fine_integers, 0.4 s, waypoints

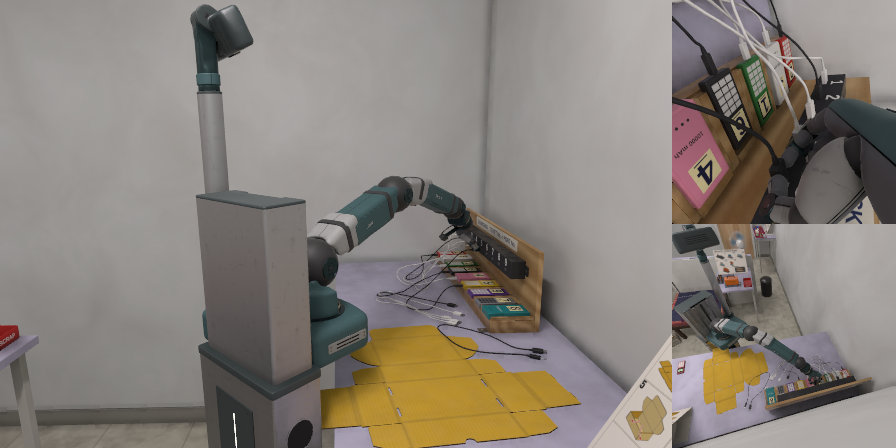R 883 60 147, 42 -44 -79, 71 71 -2, 5, tips 18 32 107, 19 60 108, 7 45 63. Base. Camera -574 -739 580, 68 71 -20, 72 -70 -3
88318,5962,14680,9558,23286,-3516,487,1793,3229,10696,1861,5963,10802,668,4468,6269,0,0,0

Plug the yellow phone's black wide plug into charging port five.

88912,5475,14566,9663,23245,-3552,0,1769,5231,9505,2199,4158,9608,670,4445,6329,1,0,-1
